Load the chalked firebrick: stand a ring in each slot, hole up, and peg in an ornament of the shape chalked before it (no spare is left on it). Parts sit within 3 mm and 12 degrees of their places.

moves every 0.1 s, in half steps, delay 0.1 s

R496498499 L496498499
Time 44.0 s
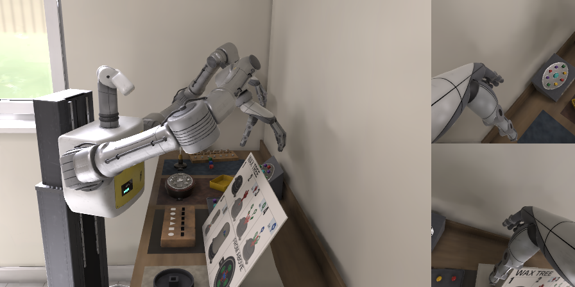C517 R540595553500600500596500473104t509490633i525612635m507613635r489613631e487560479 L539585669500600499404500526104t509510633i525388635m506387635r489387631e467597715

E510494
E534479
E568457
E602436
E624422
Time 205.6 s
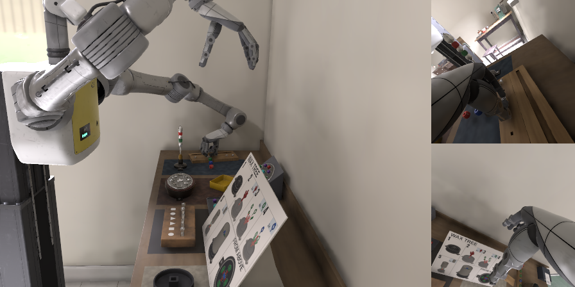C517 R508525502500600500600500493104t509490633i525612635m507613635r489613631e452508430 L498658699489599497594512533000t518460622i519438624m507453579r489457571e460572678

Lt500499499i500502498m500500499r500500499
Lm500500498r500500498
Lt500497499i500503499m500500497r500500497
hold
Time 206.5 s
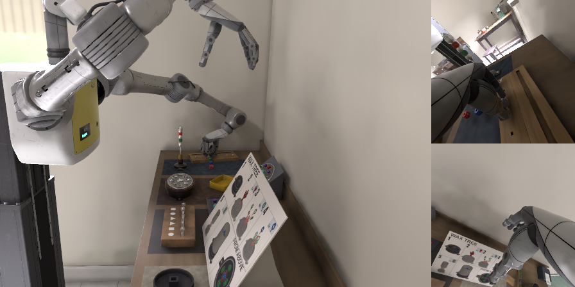C517 R508525502500600500600500493104t509490633i525612635m507613635r489613631e452508430 L498657699489599497594512533000t518460622i519438624m507453576r489457568e460572678

L499492497
L499490497
L497486496
L495476497
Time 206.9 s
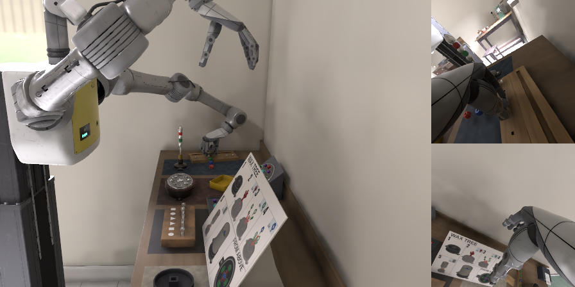C517 R508525502500600500600500493104t509490633i525612635m507613635r489613631e452508430 L498656699489599497594512533000t518460622i519438624m507453576r489457568e460571678

L497462494500502500500
L495450488500506500500
L494442472500516500500e495438513
L493440453500524500500
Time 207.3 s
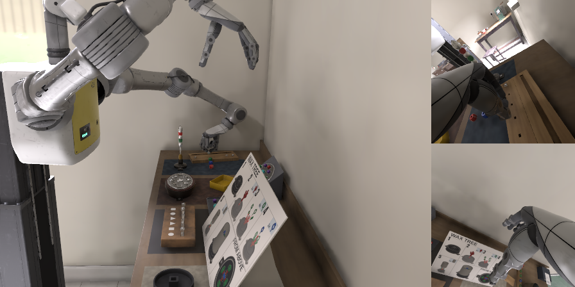C517 R508525502500600500600500493104t509490633i525612635m507613635r489613631e452509430 L498649698489599498595511531000t518460622i519438624m507453576r489457568e458561682

L492450437500532500500
L489462429499536502500
L489476426499540502500
L489484426499540502500
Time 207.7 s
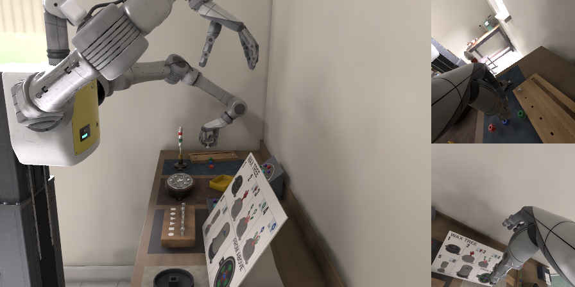C517 R508525502500600500600500493104t509490633i525612635m507613635r489613631e452509430 L496640685489599501599511508000t518460622i519438624m507453576r489457568e456550683

L490492425499540502500
L490496423499540502500
L490498423500540500500
L490498425500540500500
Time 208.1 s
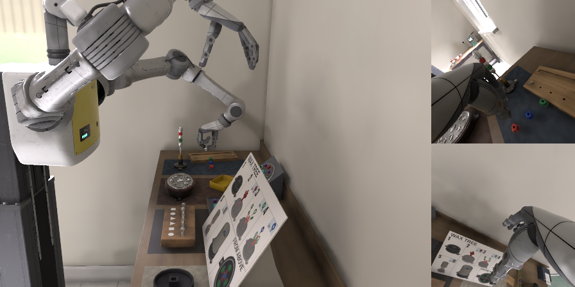C517 R508525502500600500600500493104t509490633i525612635m507613635r489613631e452509430 L494639670489599504597512479000t518460622i519438624m507453576r489457568e459546681

L489496426500538500500e534490470
L489496426499538502500e534492468
L491496426500540500500
L490498425500540500500
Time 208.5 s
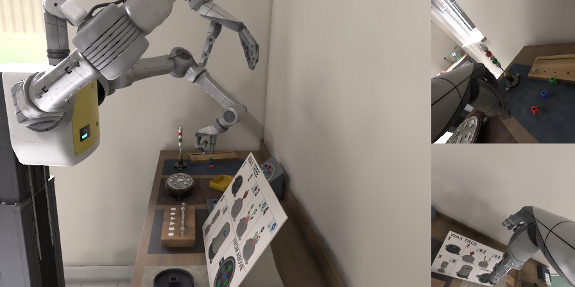C517 R508525502500600500600500493104t509490633i525612635m507613635r489613631e452509430 L493639655490599507587512453000t518460622i519438624m507453576r489457568e464544676

L489498426500540500500
L489498426499540502500
L490498425499540502500
L489498426500538500500
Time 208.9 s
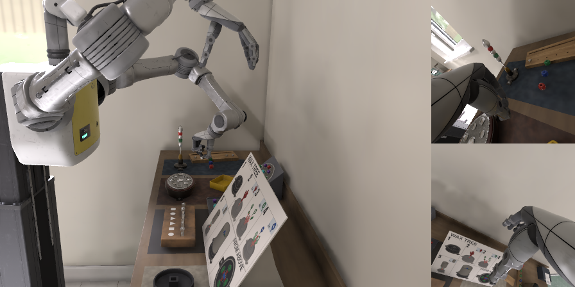C517 R508525502500600500600500493104t509490633i525612635m507613635r489613631e452509430 L491639640493599510570512430000t518460622i519438624m507453576r489457568e472544668

L489498426500538500500
L489498426500540500500
L489498426500540500500
L489498426500540500500e539500437
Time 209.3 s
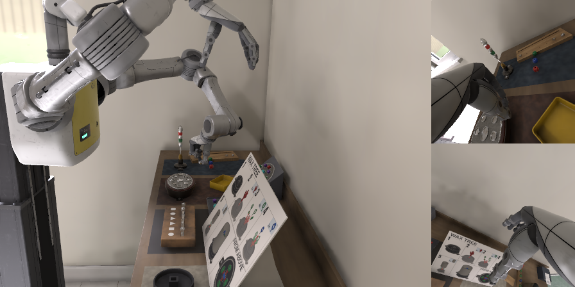C517 R508525502500600500600500493104t509490633i525612635m507613635r489613631e452509430 L489639625496599512548512413000t518460622i519438624m507453576r489457568e479545658

L490498427500540500500e539502430
L489498426500540500500e536502431
L488500428500538500500e534496425
L488498428498538499500e533482411
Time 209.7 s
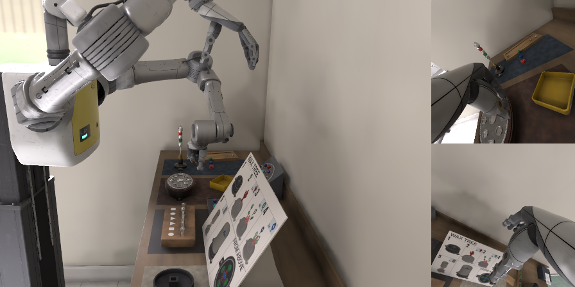C517 R508525502500600500600500493104t509490633i525612635m507613635r489613631e452509430 L488639610499599513521513403000t518460622i519438624m507453576r489457568e487545643

L490500429498540499500e528486411
L489498429500540500500
L490498429500540500500
L488498428500540500500
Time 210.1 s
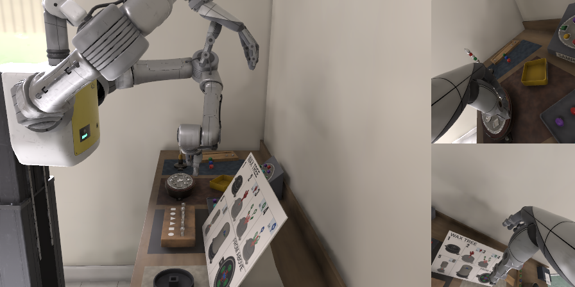C517 R508525502500600500600500493104t509490633i525612635m507613635r489613631e452509430 L486639595503599513493513401000t518460622i519438624m507453576r489457568e492543626

L488498428498540499500
L489500431498540499500
L490498429498540499500
L490498429500540500500
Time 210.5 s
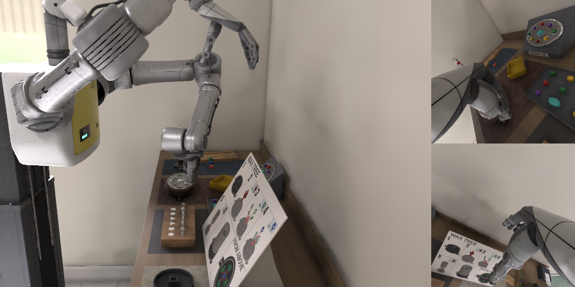C517 R508525502500600500600500493104t509490633i525612635m507613635r489613631e452509430 L484639580507599511465513407000t518460622i519438624m507453576r489457568e494543611

L490498429500540500500
L490500429498540499500
L489500431498540499500
L489500431498540499500
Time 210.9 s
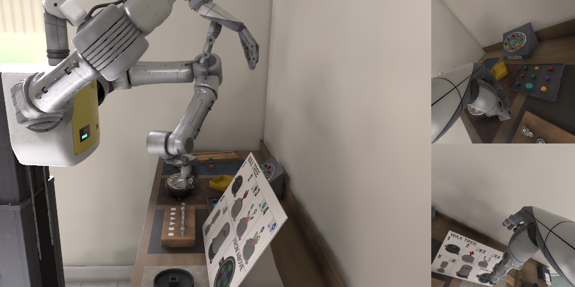C517 R508525501500600500600500493104t509490633i525612635m507613635r489613631e452509430 L483639565510599509441513421000t518460622i519438624m507453576r489457568e494543596

L489498431498540499500
L489498431498540499500
L489498431498540499500
L490500432498540499500
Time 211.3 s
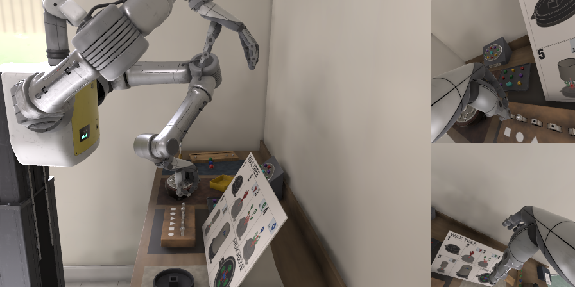C517 R508525501500600500600500493104t509490633i525612635m507613635r489613631e452509430 L481639550512599506420513441000t518460622i519438624m507453576r489457568e491541584

L490502432500540500500e492500464
L490502432500540500500e492504469
L490504436497536501500e491500470
L492506442497534501500
